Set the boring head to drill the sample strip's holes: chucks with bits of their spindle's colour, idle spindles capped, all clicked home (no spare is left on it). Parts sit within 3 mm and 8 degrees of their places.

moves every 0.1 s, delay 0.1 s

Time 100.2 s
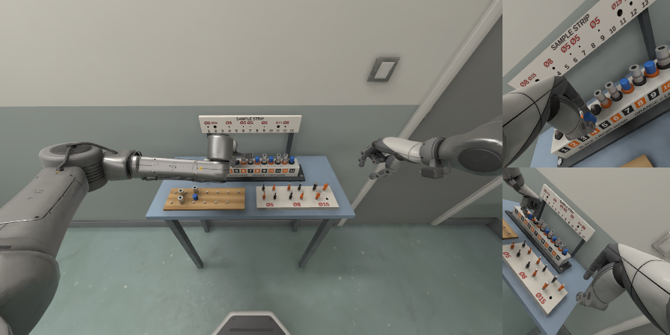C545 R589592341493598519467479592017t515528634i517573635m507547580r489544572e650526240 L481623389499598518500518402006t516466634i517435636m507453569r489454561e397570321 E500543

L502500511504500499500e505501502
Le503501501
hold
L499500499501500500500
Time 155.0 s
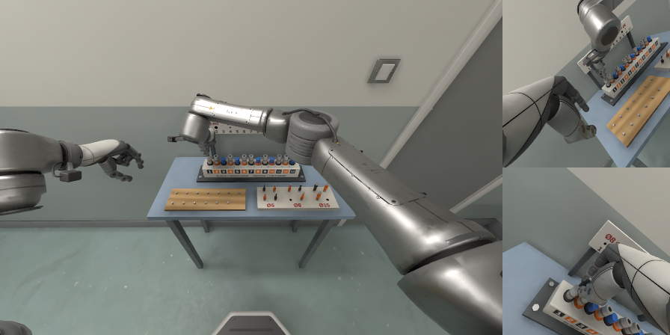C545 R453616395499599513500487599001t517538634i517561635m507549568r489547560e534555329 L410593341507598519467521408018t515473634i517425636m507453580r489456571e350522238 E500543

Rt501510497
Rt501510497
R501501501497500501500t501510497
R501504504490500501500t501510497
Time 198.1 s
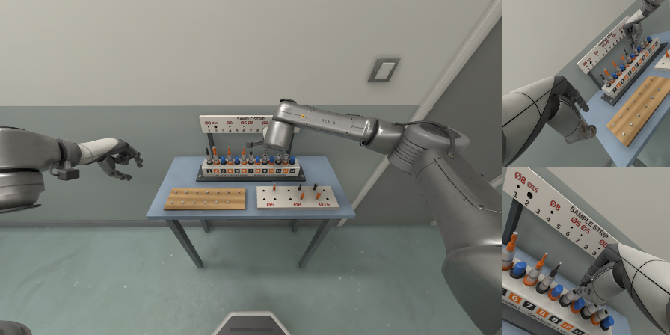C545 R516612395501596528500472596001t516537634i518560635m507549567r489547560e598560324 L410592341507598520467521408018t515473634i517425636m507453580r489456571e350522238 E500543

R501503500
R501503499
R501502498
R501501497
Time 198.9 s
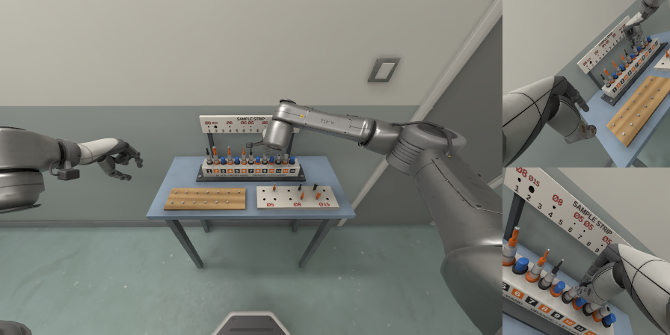C545 R516615395502598521500479598001t516537634i518560635m507549567r489547560e597560324 L410592341507598520467521408018t515473634i517425636m507453580r489456571e350522238 E500543

hold
hold
hold
hold
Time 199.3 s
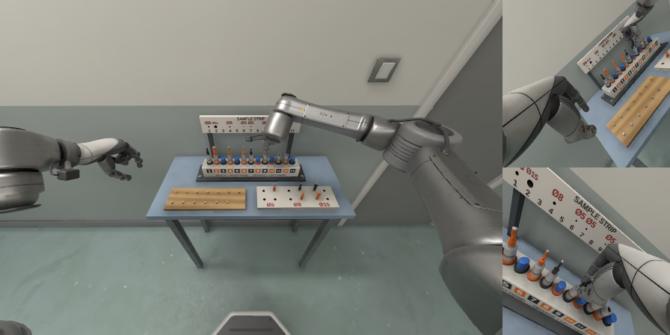C545 R516615396502599514500486599001t516537634i518560635m507549567r489547560e595559325 L410592341507598519467521408018t515473634i517425636m507453580r489456571e350521238 E500543

R501503503493500500500e494504502
R501507505487500500500
R501508504490500501500
R501506501t501509498i501492498
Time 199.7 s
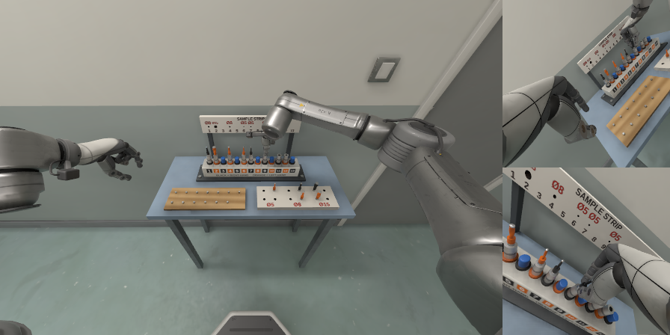C545 R516617397502600503500497600001t516537634i518560635m507549567r489547560e593560326 L410592341507598519467521408018t515473634i517425636m507453580r489456571e350522238 E500543

R501504499t500503499i500497499
R501502498t500500499i500501500
Rt500499500
Ri500501500
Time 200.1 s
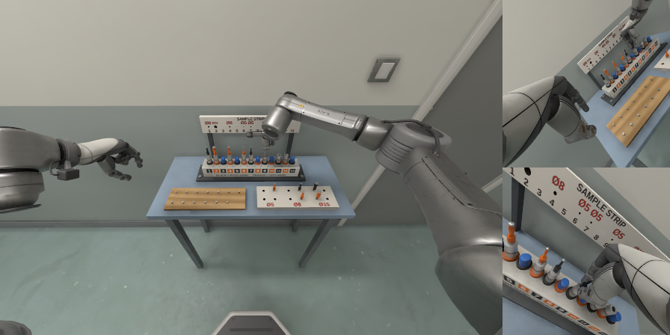C545 R516619397501600502500498600003t516536634i518562636m507549567r489547560e592561326 L410592341507598520467521408018t515473634i517425636m507453580r489456571e350521238 E500543

Rt500499500
Rt500497500i500503500
Rt499495500i499506500m500499503r500498503
Ri499506500m500499505r500497507
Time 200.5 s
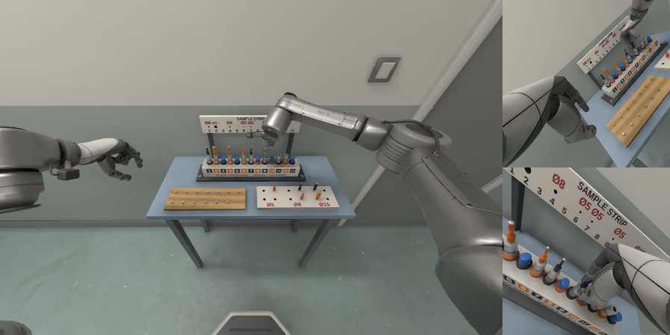C545 R516619397501600502500498600006t516534634i518564636m507549567r489547560e592561326 L410592341507598519467521408018t515473634i517425636m507453580r489456571e350521238 E500543

Rt500499500m500499509r500497507
R502498499r500499506
R504493497r500500504
R508489495500501500500i499500500m499500502r500500503
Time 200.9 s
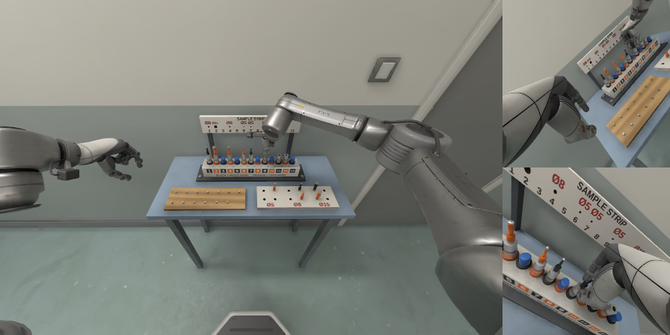C545 R516619397501600502500498600010t515532634i517569636m507547576r489544568e592561326 L410592341507598519467521408018t515473634i517425636m507453580r489456571e350521238 E500543

R520492487500506500500m499500502
R533498480500510500500m500500502
R542504475500512500500m500500502r500500501
R544508474500512500500m500500502
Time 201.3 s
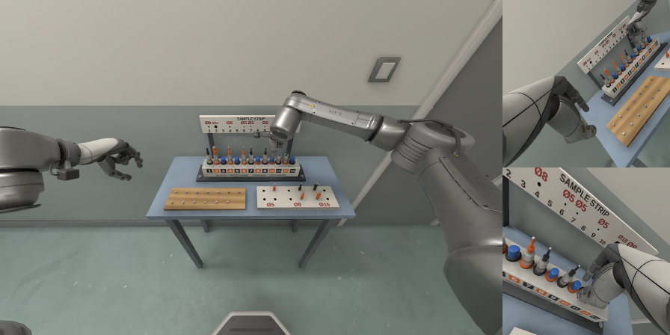C545 R526617391501600503510497599010t515532634i516569636m507547578r489544571e599559323 L410592341507598519467521408018t515473634i517425636m507453580r489456571e350521238 E500543

R544509474499512500500
R544510473499512500500e531504480
R544509473499513500500e530504479
R544509473499513500500t500499501i500501500e529503478
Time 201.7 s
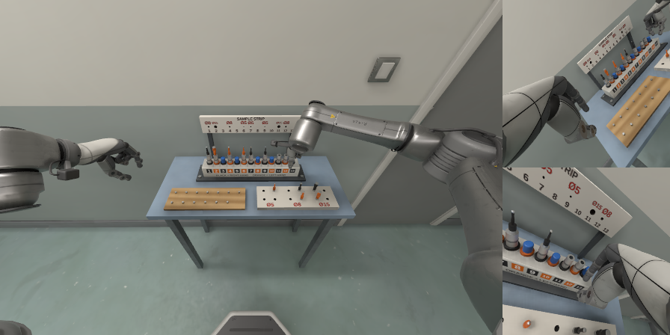C545 R544621380501600503527497596010t515532634i516569636m507547580r489544571e613559315 L409592341507598519467521408018t515473634i517425636m507453580r489456571e350521238 E500543

R544509474499512500500
R543509475499511500500t500499500
R538509478499510500500
R530510481499508500500
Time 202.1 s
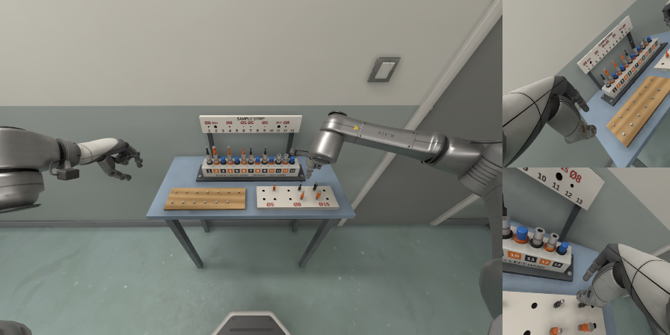C545 R561624370500600502543498590012t515531635i516570636m507547580r489544571e625559305 L409592341507598520467521408018t515473634i517425636m507453580r489456571e349521238 E500543

R519509488499506499500
R511507493500504499500
R504504497
hold
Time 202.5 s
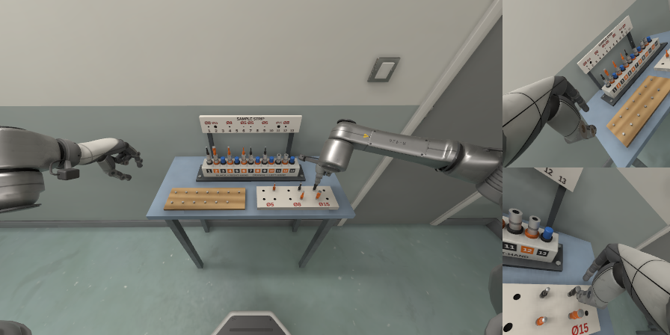C545 R569628365501600502550498587012t515531634i516570636m507547580r489544571e630560300 L409592341507598519467521408018t515473634i517425636m507453580r489456571e349522238 E500543

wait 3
R501500499
R500500499
hold
hold
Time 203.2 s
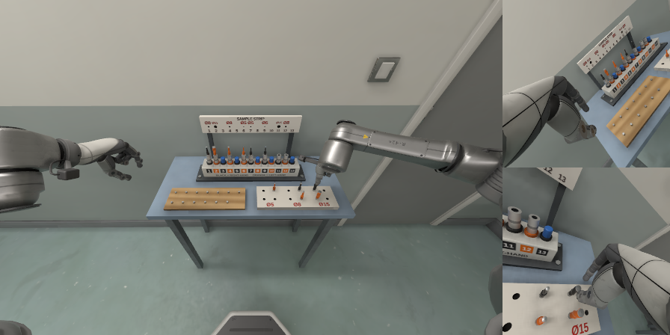C545 R568628365501600502550498587012t515531634i516570636m507547580r489544571e630560300 L409592341507598519467521408018t515473634i517425636m507453580r489456571e349522238 E500543

hold
R500508499
R500517499
R500525499
R500527499t500502500i500497500
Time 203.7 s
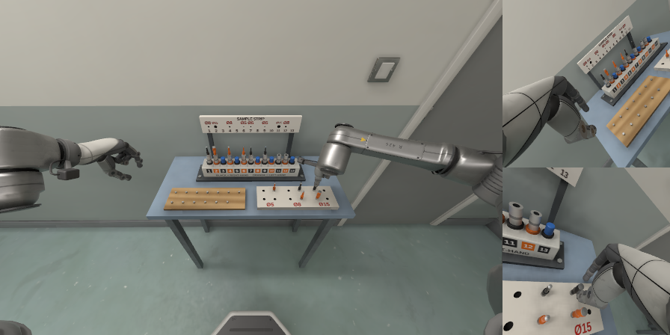C545 R568631365501600502550498587012t515531634i516570636m507547580r489544571e630562300 L409592341507598520467521408018t515473634i517425636m507453580r489456571e349522238 E500543

R500522498t501505500i501494500
R500513499i501494500
R501506499t501504500i501494500
Rt501504500i500496500
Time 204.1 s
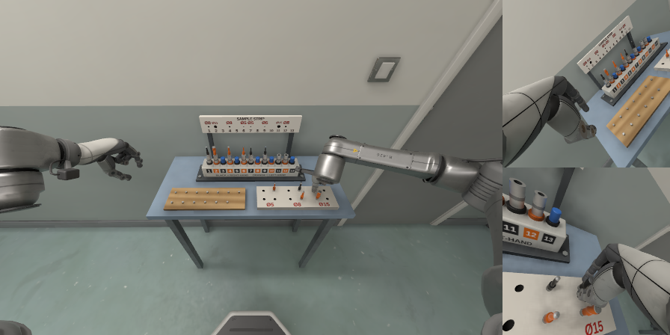C545 R568641365501600502550498587005t516535634i517565636m507547579r489544571e628567300 L409592341507598519467521408018t515473634i517425636m507453580r489456571e349522238 E500543

Rt501504500i500498499
Rt501504500i500499499
Rt500502499i501494498
Rt500506498i501490498m500501500r500500498
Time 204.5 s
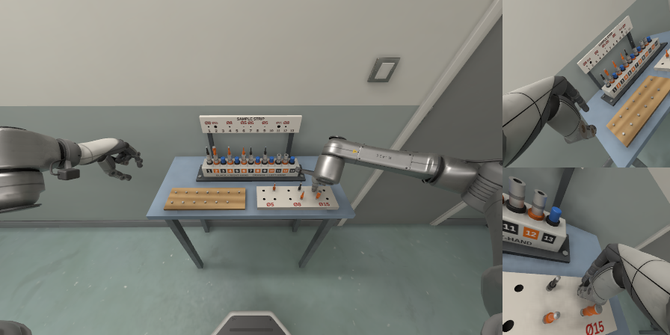C545 R568641366501600502550498587001t516538635i517563636m507547578r489544571e628567301 L409592342507598519467521408018t515473634i517425636m507453580r489456571e349522239 E500543

Rt501510496i502486496m500500497r500500497
R501500498t501511497m500500497r500500497
R501492498t501511497m500500497r500500497
R499482499t501511497m500500497r500500497
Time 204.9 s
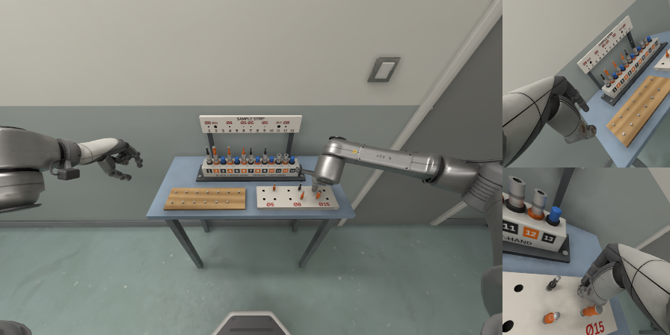C545 R568641365501600502550498587000t516538634i517561636m507547575r489544568e628567300 L409592341507598519467521408018t515473634i517425636m507453580r489456571e349522238 E500543

R493469504501498500500t500509497i501490497m500500497r500500497
R485461510503494499500t500506498i501494498m500500497r500500497
R474463519505489499500t500505498m500500497r500501497
R465470526507486498500t500507498i501493498
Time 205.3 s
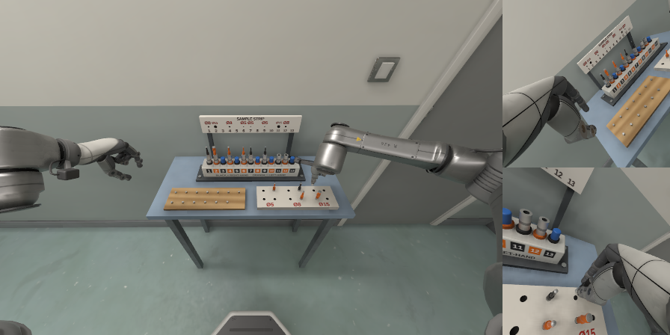C545 R564628369502600505544495589001t516537634i517561636m507548571r489544564e628562302 L409592341507598520467521408018t515473634i517425636m507453580r489456571e349522238 E500543

R461474530508484498500t500505499i500495499m500501500r500501499
R460475530508484498500t501507498i501494498m500500501
R461475529509483498500t500508498i501493497
R462475529509484498500t501509498i502491497m500500499r500501499
